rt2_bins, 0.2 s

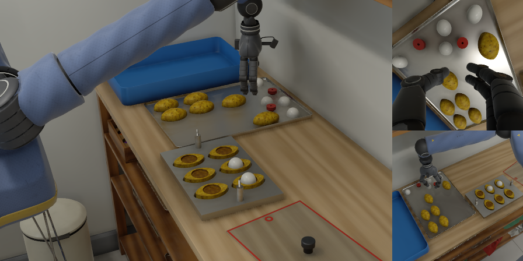R 879 1 87, -1 0 -100, -67 -75 1, 37, tips 0 -30 177, 15 29 179, -15 29 178. Base. Camera -161 -1623 958, 40 79 -47, 87 -48 -6

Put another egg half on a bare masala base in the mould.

0 153 158 127 128 128 104 193 128 128 128 128 128 128 128 128 128 128 128 128
